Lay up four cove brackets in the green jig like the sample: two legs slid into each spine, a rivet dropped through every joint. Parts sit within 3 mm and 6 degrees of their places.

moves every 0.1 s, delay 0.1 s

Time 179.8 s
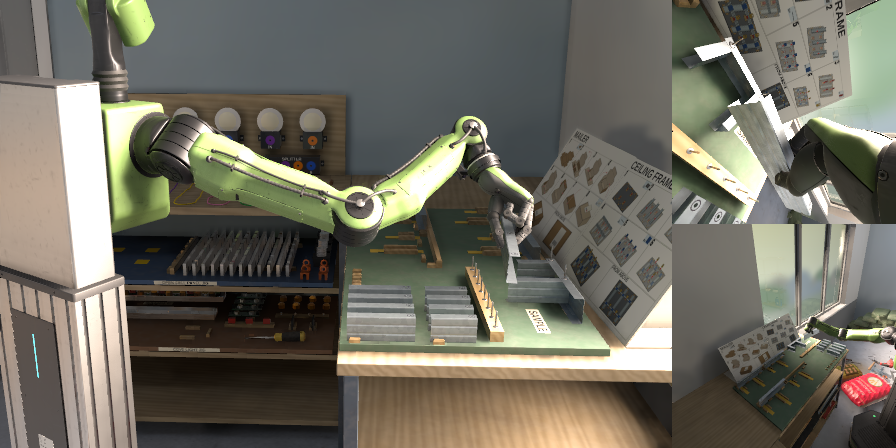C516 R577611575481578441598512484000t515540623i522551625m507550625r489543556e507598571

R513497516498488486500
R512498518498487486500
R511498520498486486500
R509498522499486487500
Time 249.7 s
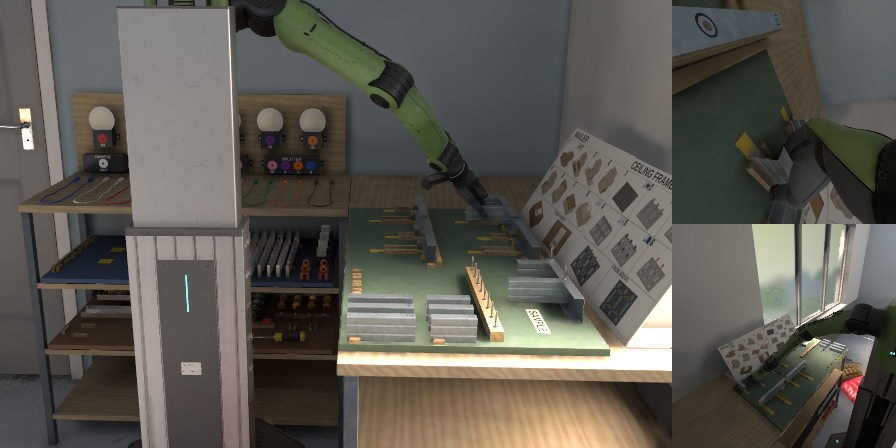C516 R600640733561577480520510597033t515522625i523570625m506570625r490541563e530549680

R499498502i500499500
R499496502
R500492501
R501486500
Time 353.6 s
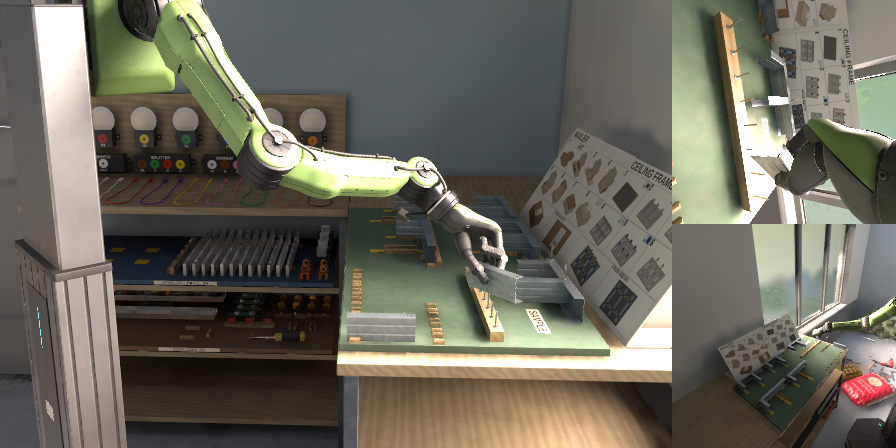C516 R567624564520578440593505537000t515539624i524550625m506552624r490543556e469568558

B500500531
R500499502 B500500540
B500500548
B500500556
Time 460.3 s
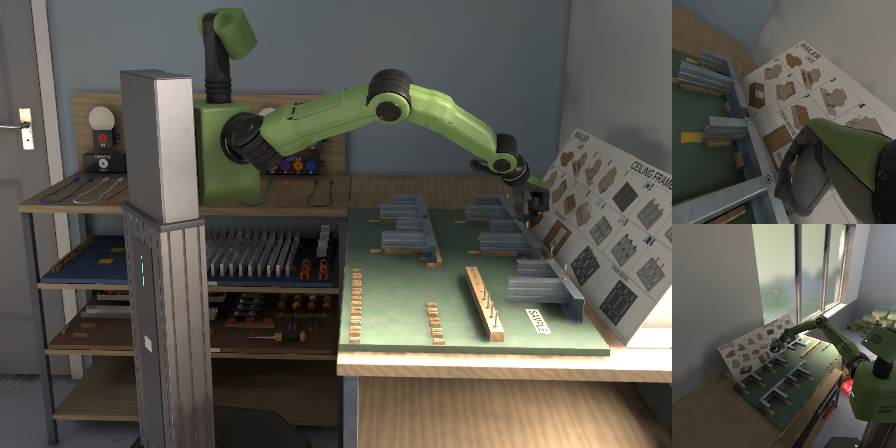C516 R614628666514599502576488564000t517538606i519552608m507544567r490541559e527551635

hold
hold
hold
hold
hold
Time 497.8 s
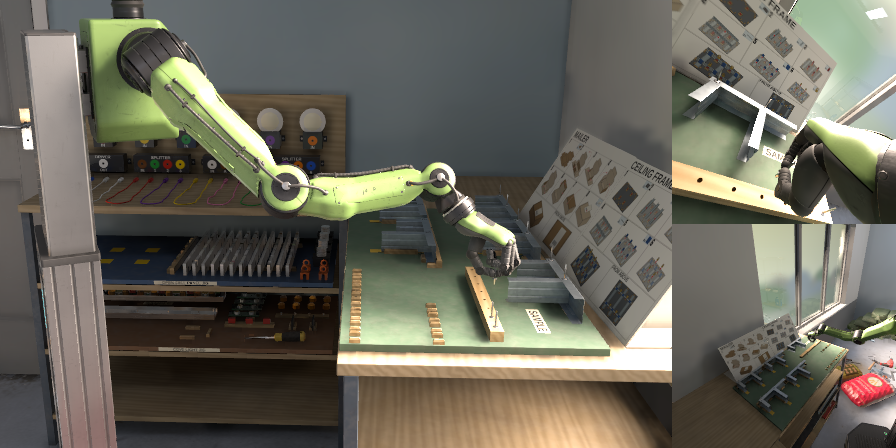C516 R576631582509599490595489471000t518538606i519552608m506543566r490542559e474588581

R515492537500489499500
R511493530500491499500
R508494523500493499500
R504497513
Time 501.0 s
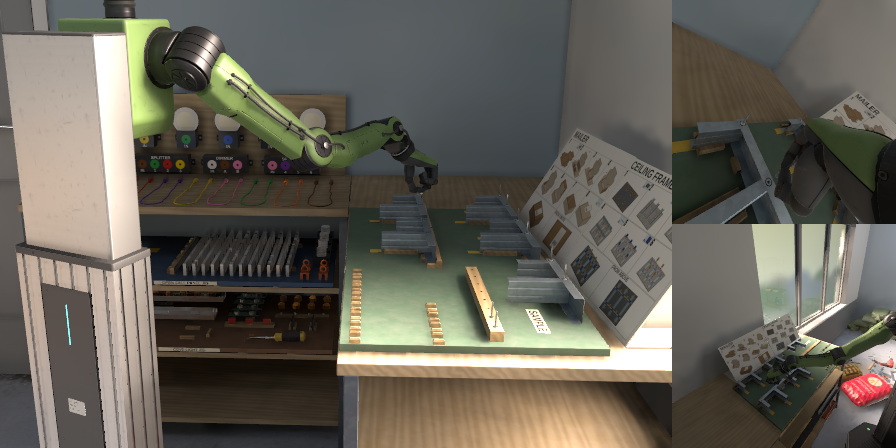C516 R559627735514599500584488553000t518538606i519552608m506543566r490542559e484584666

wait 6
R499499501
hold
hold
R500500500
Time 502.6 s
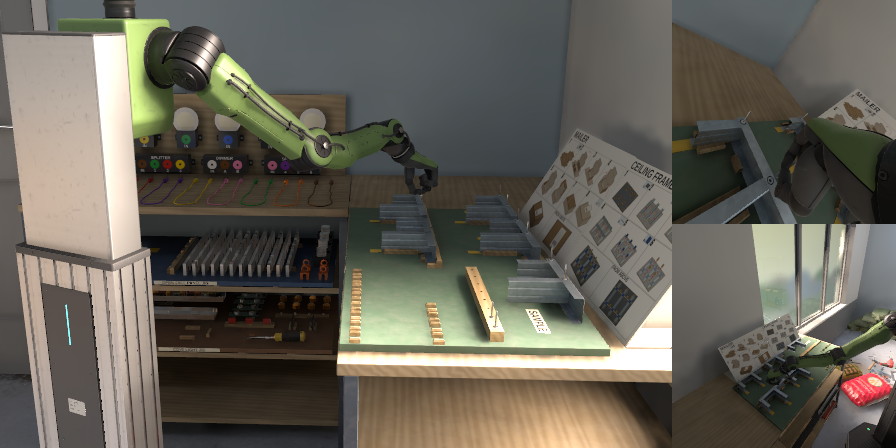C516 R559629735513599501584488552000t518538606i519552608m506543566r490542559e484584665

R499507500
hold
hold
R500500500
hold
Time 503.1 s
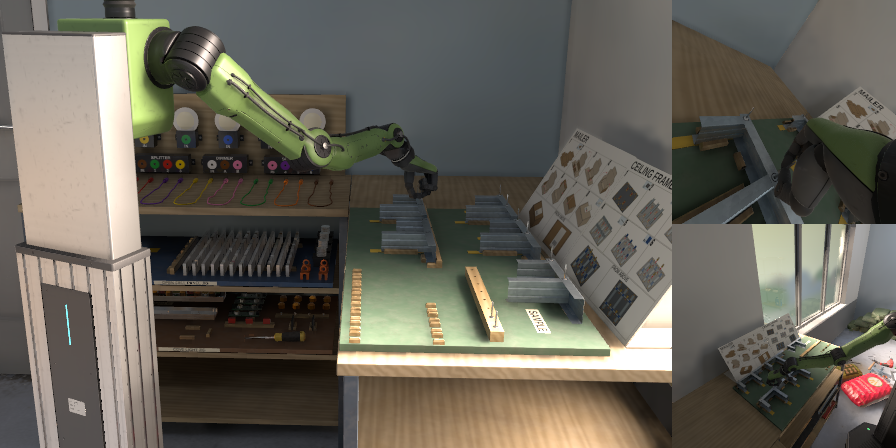C516 R559631735513599501584488552000t518538606i519552608m506543566r490542559e483584666

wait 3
R499500500
R499502500500499500500
R499504500
Rt501503498i500498499m500501500
R500501500500500500500
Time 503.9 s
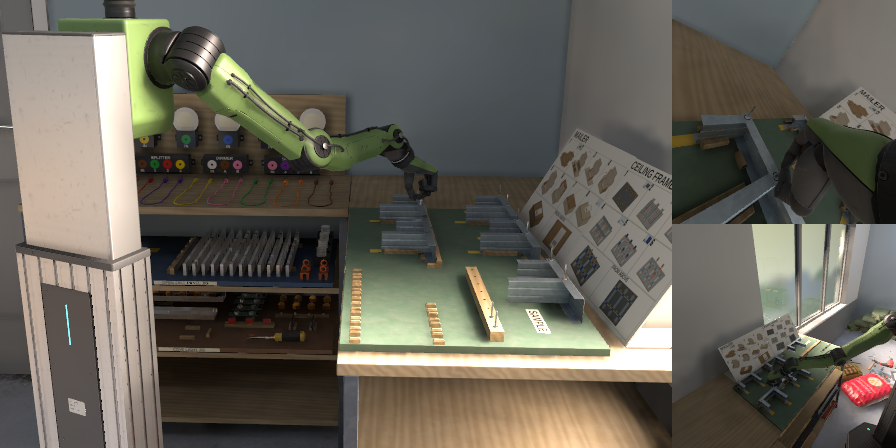C516 R559632735513599501584488553000t518538606i519552608m506543566r490542559e483585666

hold
hold
hold
hold
hold
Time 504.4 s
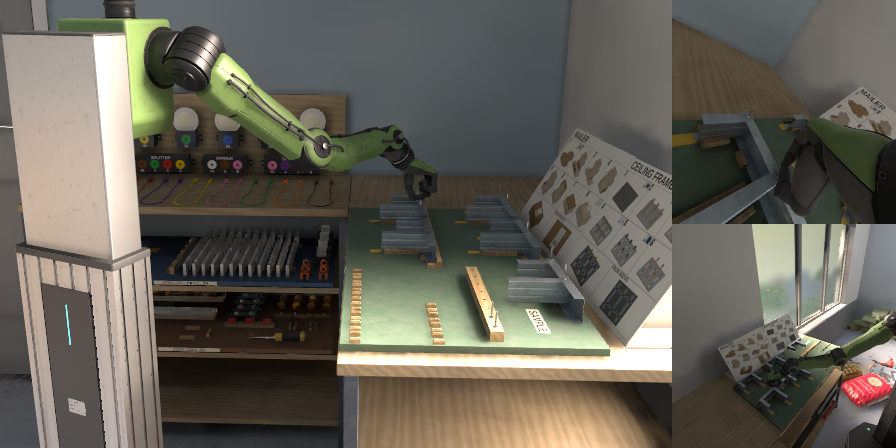C516 R559633735513599501584488553000t518539605i519552608m506544566r490542559e483585666

R500503500
R500506500
hold
hold
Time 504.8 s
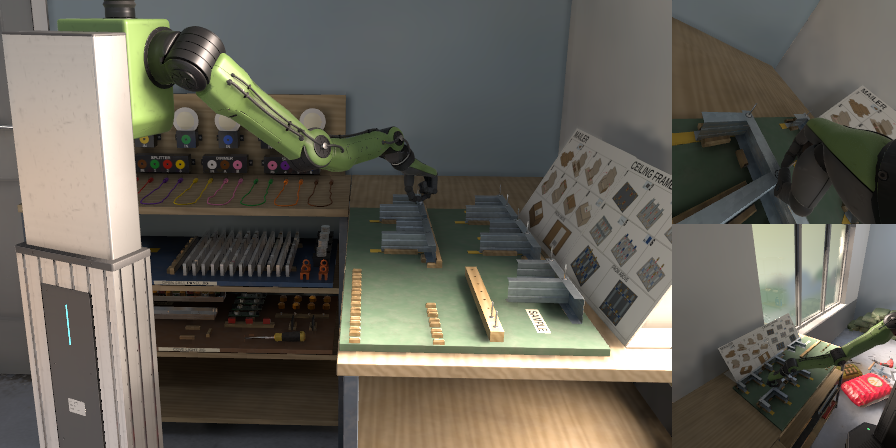C516 R559634735513599501584488553000t518539605i519552608m506544566r490542559e483585666

R500500500
hold
Rt500502499i500498499
Rt500501500i500499500
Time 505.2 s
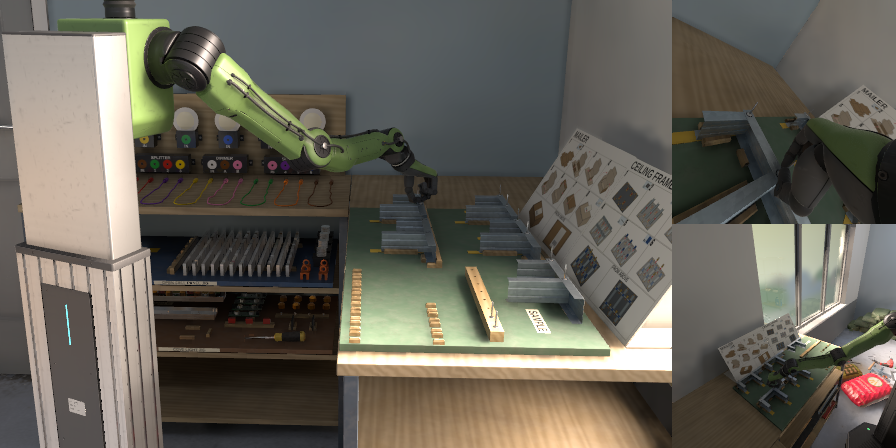C516 R559634735513599501584488553000t518539605i519552608m506544566r490542559e483585666

Rt500499500i500501500
Rt500498500i500502500
Rt500496500i500504499
Rt500495500i499504500
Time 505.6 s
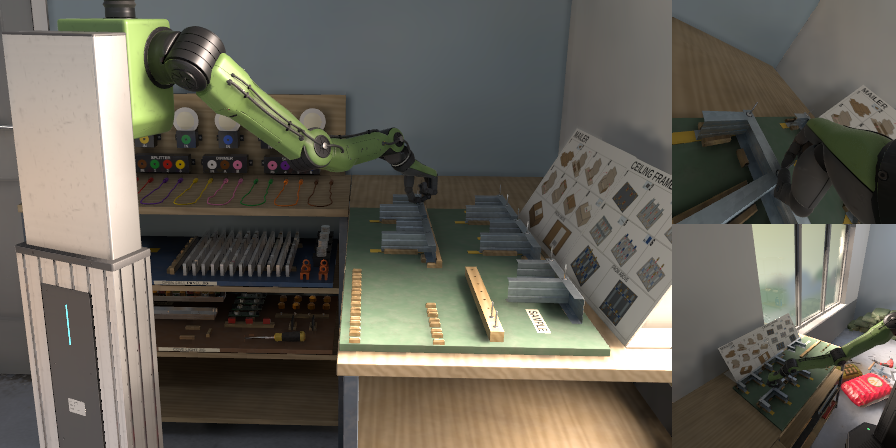C516 R559634735513599501584488553000t518537606i519554608m506544566r490542559e483585666

Ri499507500m500499503r500499503
Rt500499500i499505500m500499505r500499505
Rt500500501m500500505r500499505
Rm500500504r500500504
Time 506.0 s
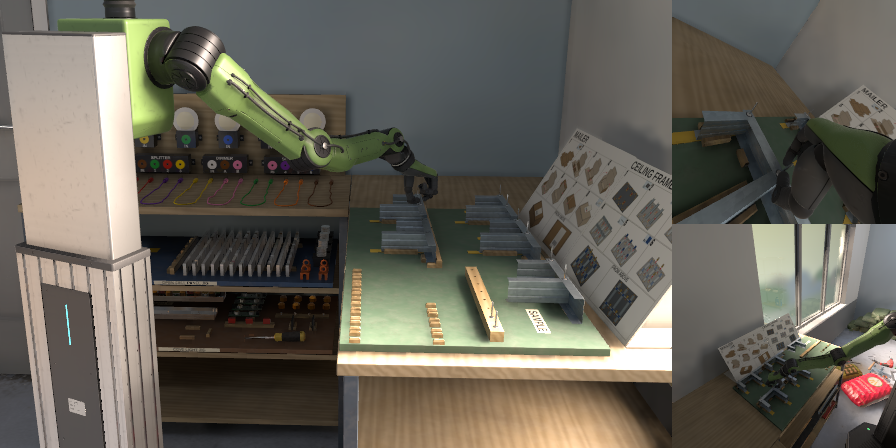C516 R559634735513599501584488553004t518533606i518560608m506543569r490541562e483584666

R499499500r500500502
R499493500m500500502
R500485500500501500500
R500472500500502500500
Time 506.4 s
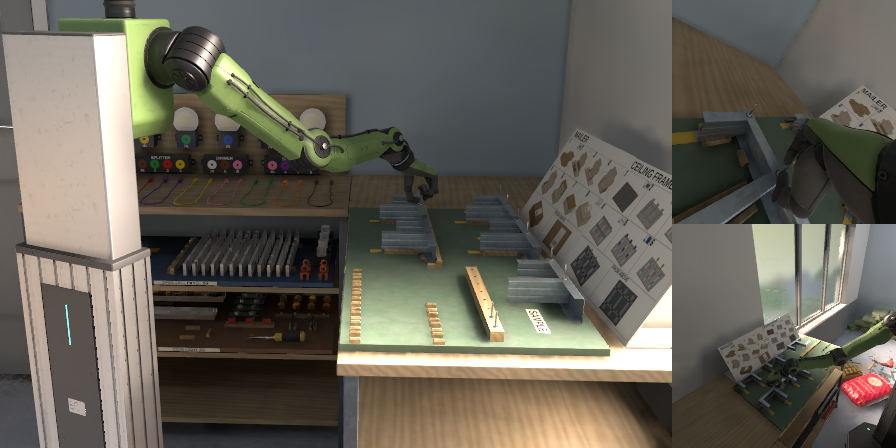C516 R559633735513599501584488553004t518533607i518561608m506543573r490540566e483585666

R500467499500502500500
R501488495
R503516490499501500500
R503527489
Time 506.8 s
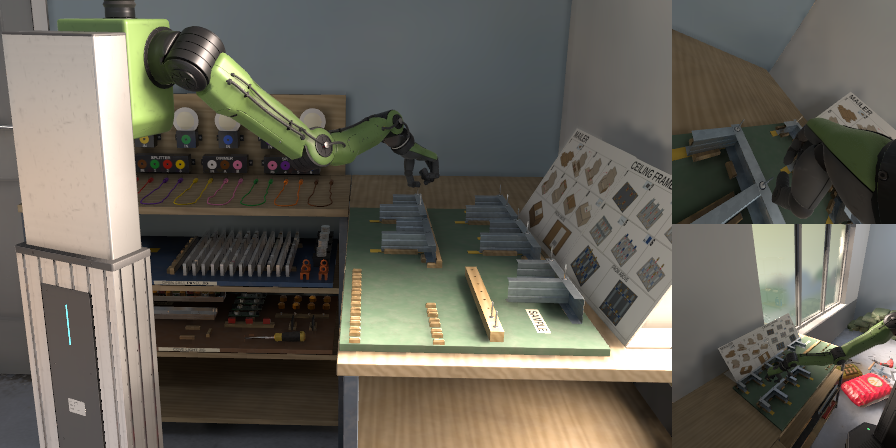C516 R559623735514599501585488551004t518533607i518561608m506543574r490540566e484584665

R503521491
R501511494500500499500
R500504498
hold
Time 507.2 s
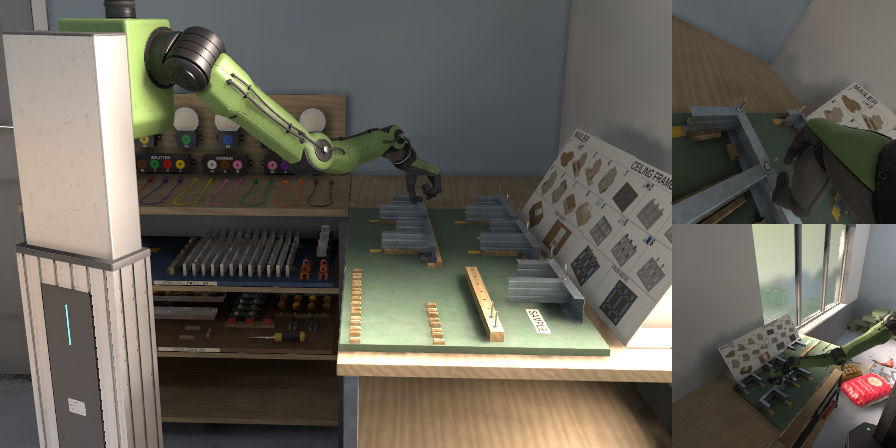C516 R560633730514599500586488550004t518533607i518561608m506543574r490540566e484586662

hold
hold
hold
B500500498
B500500491
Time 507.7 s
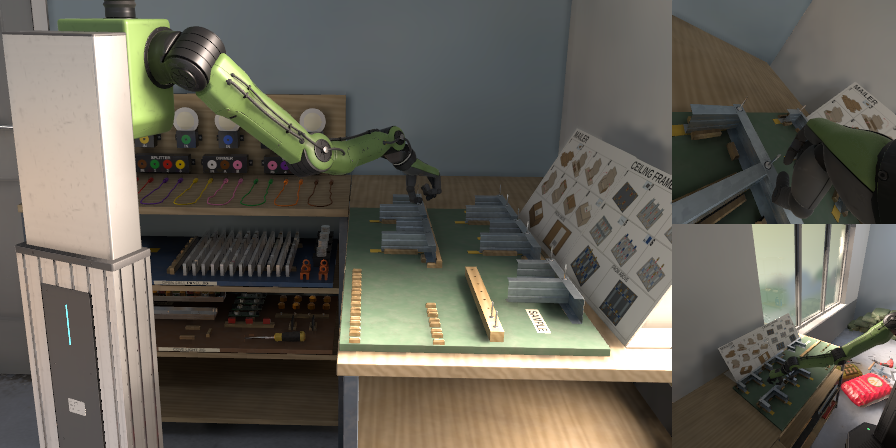C516 R560633730514599500585488550004t518533607i518561608m506543574r490540566e484586662

B500500479
R500500498 B500500468
B500500458
R501500499 B500500449
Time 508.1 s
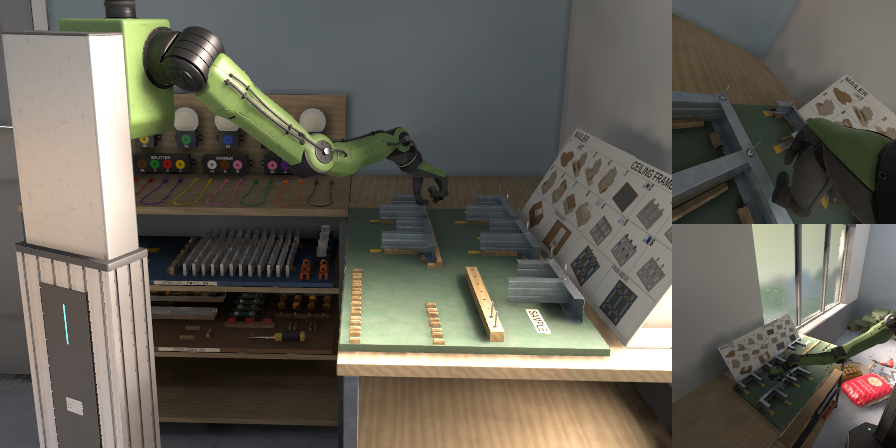C516 R565633720514599499588488546004t518533607i518561608m506543574r490540566e485587656

B500500441
R500500500 B500500434
R499500499 B500500429
B500500425
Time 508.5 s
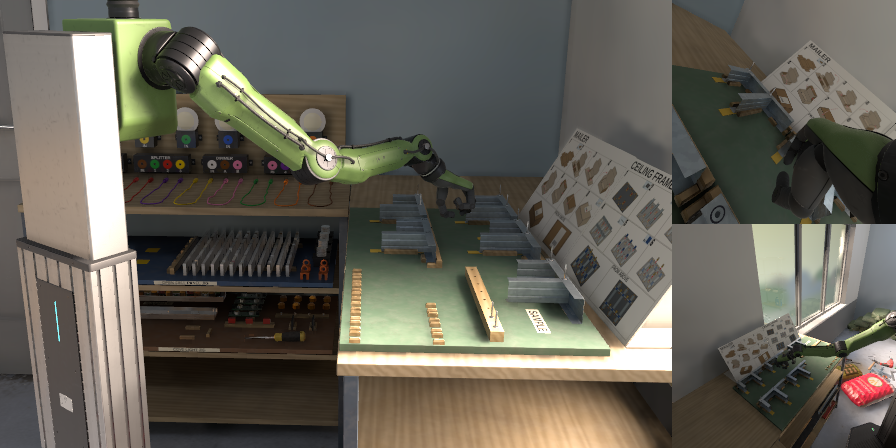C516 R577633687514599497595488530004t518533607i518561608m506543574r490540566e487586638

R500499499 B500500422
B500500420
B500500420
B500500422
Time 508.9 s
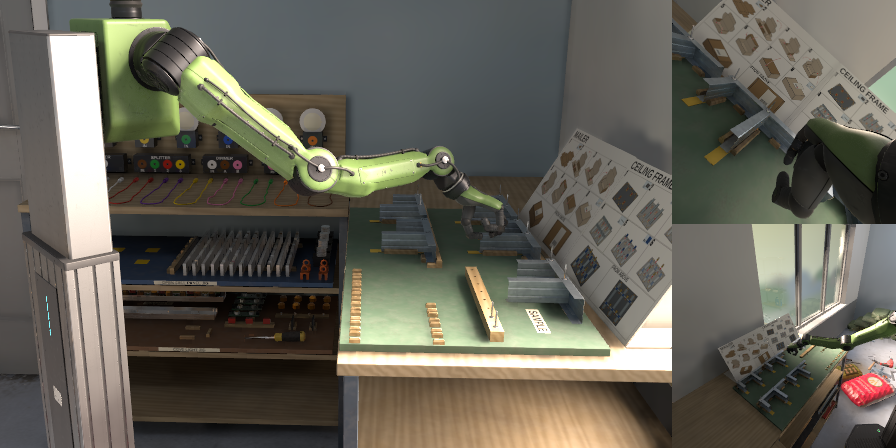C516 R584633640513599493599488507004t518533607i518561608m506543574r490540566e485587613

B500500425
B500500430
B500500436
B500500443
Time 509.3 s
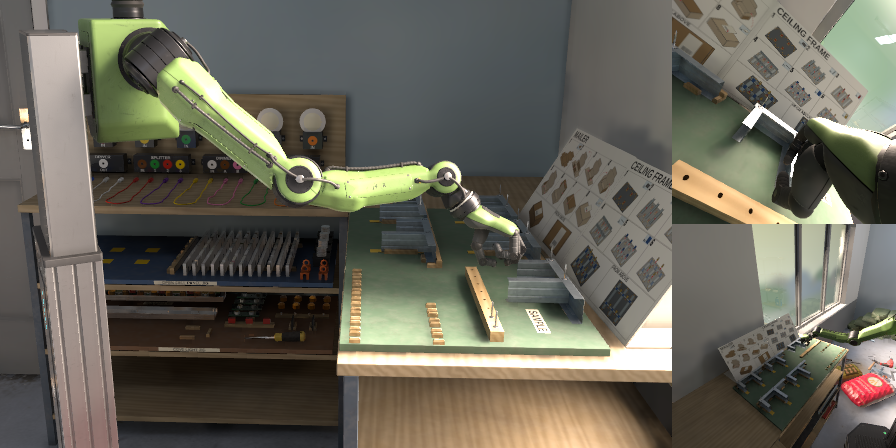C516 R581633594511599491598488484004t518533607i518561608m506543574r490540566e478587590

R500500501 B500500451
B500500461
B500500471
R500499501 B500500481
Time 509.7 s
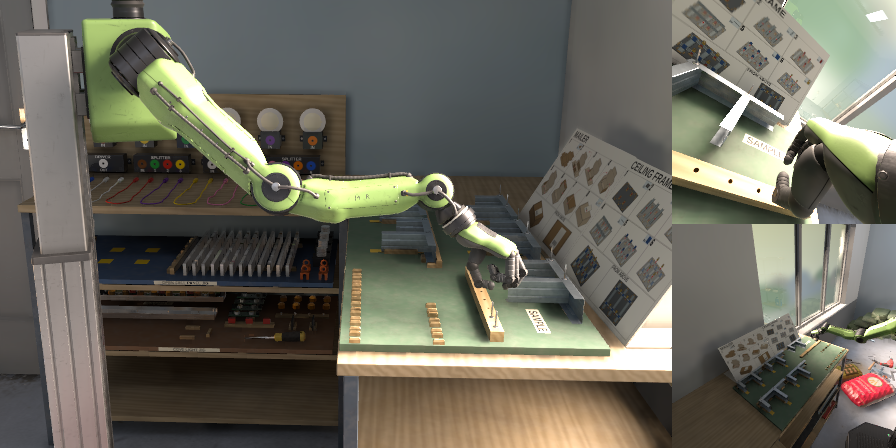C516 R572633564510599489595488470004t518533607i518561608m506543574r490540566e471587576

hold
R500500502
R500500501
hold
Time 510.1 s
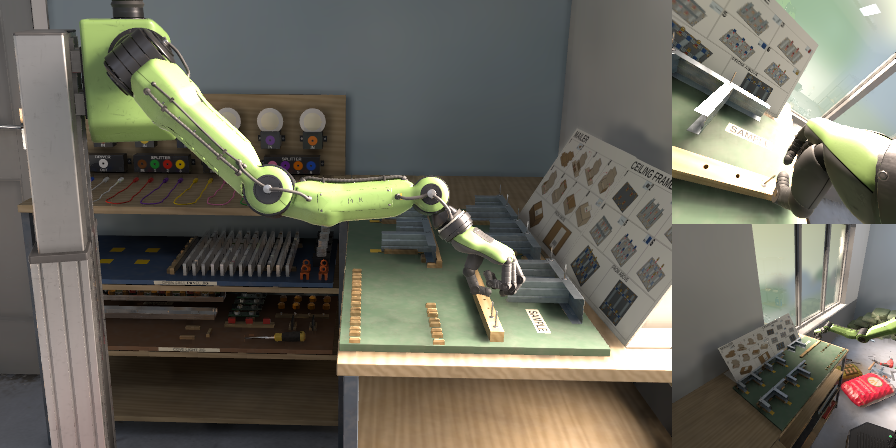C516 R570633558509599489593488467004t518533607i518561608m506543574r490540566e469587573

hold
R500500500
hold
hold
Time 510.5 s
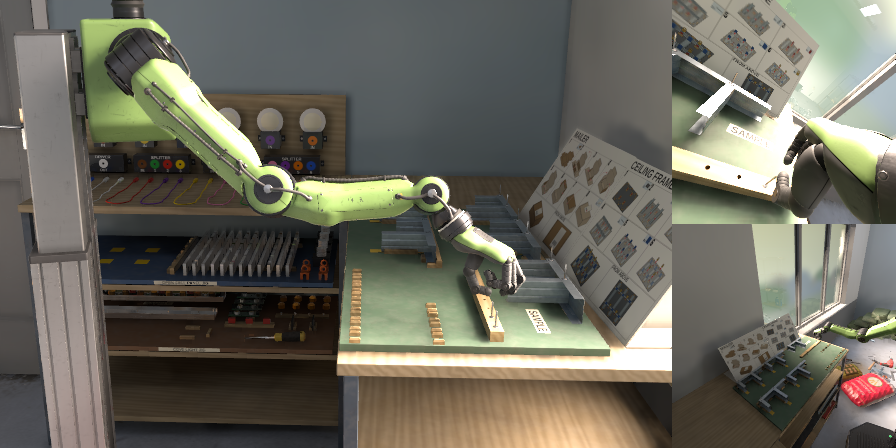C516 R570633558509599489594488467004t518533607i518561608m506543574r490540566e469587573

hold
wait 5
R498506500
R498513501500499500500
R498517501
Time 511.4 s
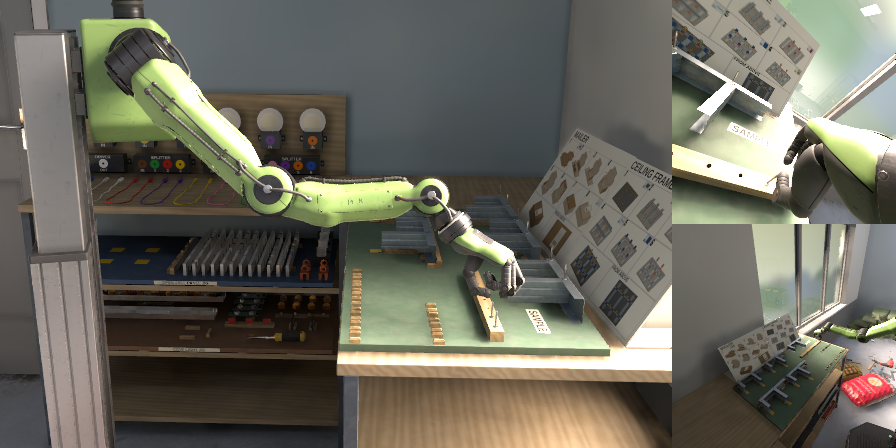C516 R569635558509599489594488467004t518533607i518561608m506543574r490540566e468587573

R499516501500498500500
R500514500
R500511500
hold
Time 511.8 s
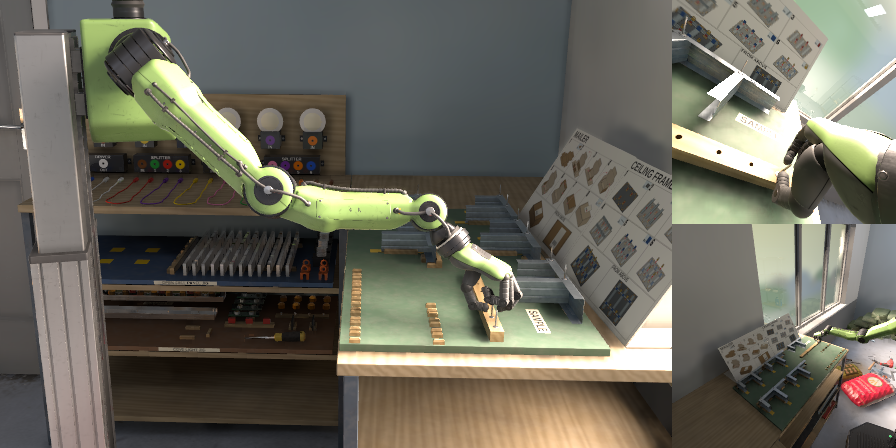C516 R569641559509599489594488469004t518533607i518561608m506543574r490540566e468587575

hold
R500500500
hold
Rt500504500i501496500
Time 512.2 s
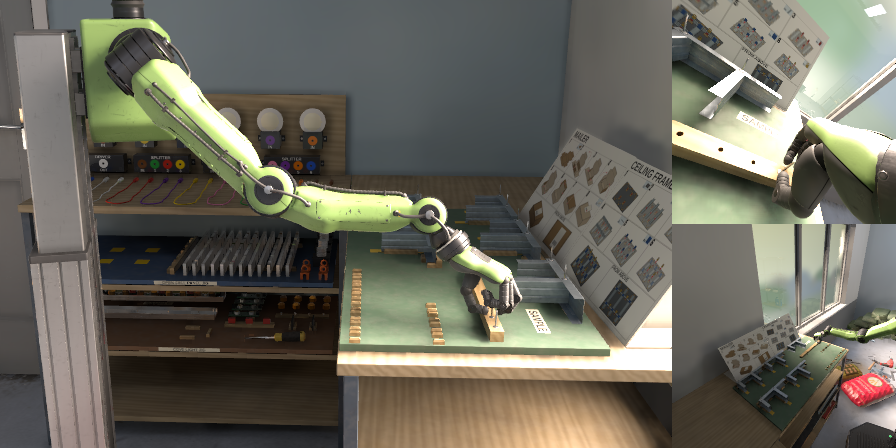C516 R569642559509599490594488469004t518533607i518561608m506543574r490540566e469587575

Rt500505500i501495500
Ri501495500
Ri500495500
Ri500495500
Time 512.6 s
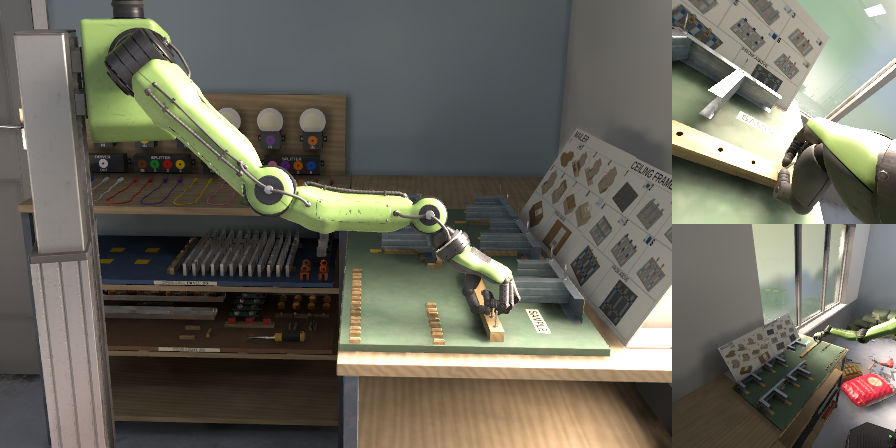C516 R569642559509599490594488469000t518537607i519557608m506543574r490540566e469587575

Rt499501500i500495500
Rt500503500i500499500
Rt500501499i500499499
Rt501502498i501498498m500500497r500500497
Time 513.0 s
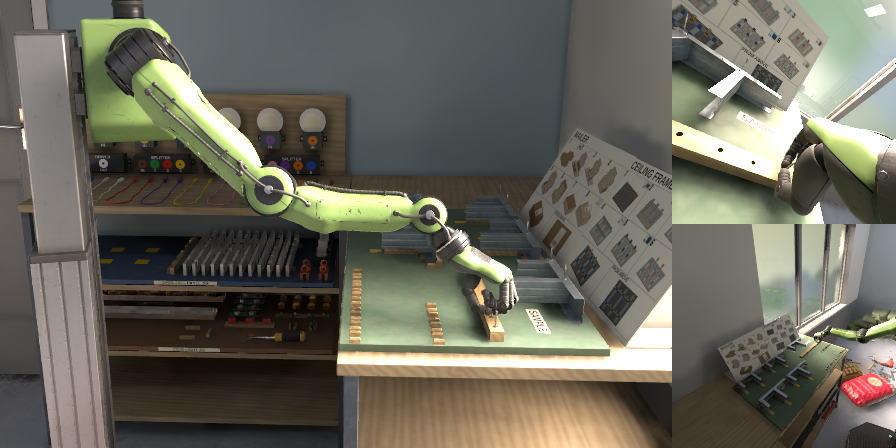C516 R569642559509599490594488469000t517538607i519553609m506543574r490540566e469587575

Ri501497498
Rt501503498i501496498m500500497r500500497
Rt500503499m500500497r500500497
Ri500497499m500500497
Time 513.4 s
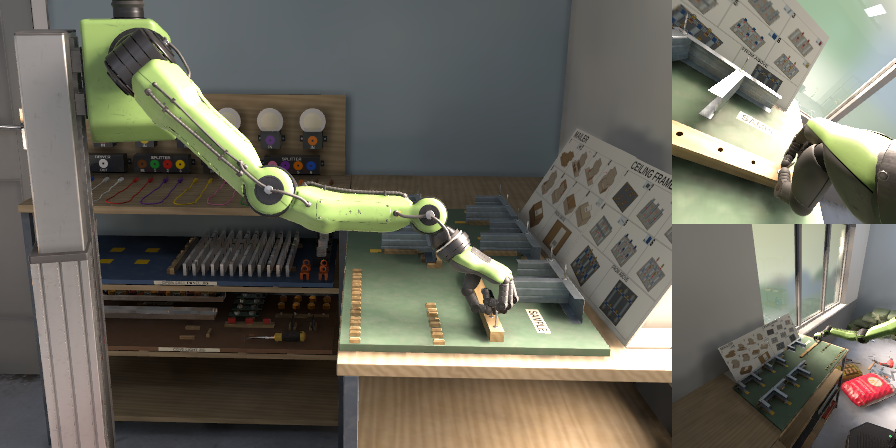C516 R569642559509599490594488469000t518539606i520552608m507543571r490541563e469587575

Rm500500497r500501498
Rr500501498
R500499500
R500495500
R500490500
